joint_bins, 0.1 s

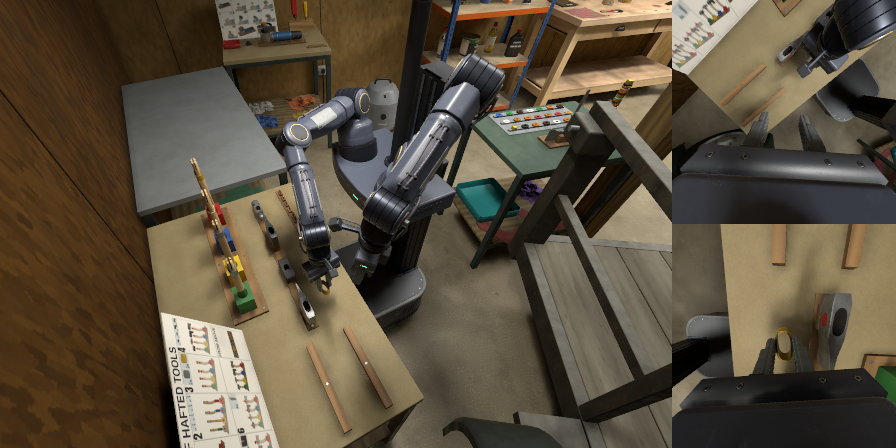R joints -29 95 39 56 -63 58 -21, 408 276 819, -1 14 -99, 99 14 0, 24. L joints 46 7 15 101 -11 59 -73, 374 428 1082, 12 -12 -98, -71 -71 0, 43. Torso joints 591. Base. Camera 622 800 1746, -30 -60 -74, -89 45 -1

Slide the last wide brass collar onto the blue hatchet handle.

136 118 127 138 130 129 126 3 128 128 128 128 128 128 128 100 128 128 128 128
